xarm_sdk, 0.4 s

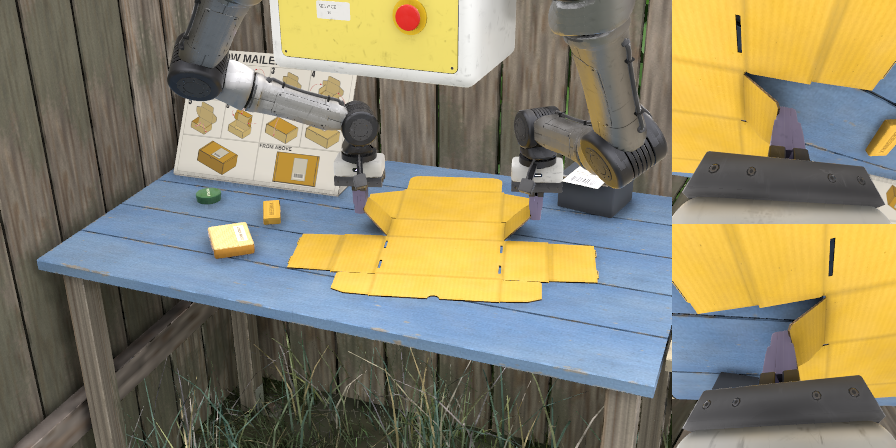R 461 -80 55, 0 -1 -100, -29 96 -1, 0. L 360 249 55, 0 0 -100, -29 96 0, 0. Base. Camera -1207 -564 871, 79 44 -44, 47 -88 -5
right.set_servo_cartesian([461.1, -80.5, 54.7, -179.6, -0.1, -162.9])
right.set_gripper_position(0)
left.set_servo_cartesian([359.7, 248.8, 54.6, 179.9, 0.2, -162.9])
left.set_gripper_position(0)
base.move(0.0, 0.0, 0.0)

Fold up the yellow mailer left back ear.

right.set_servo_cartesian([445.4, -32.5, 65.6, -179.9, -0.2, -162.8])
left.set_servo_cartesian([374.7, 201.7, 65.4, 180.0, 0.2, -163.0])
left.set_gripper_position(4)
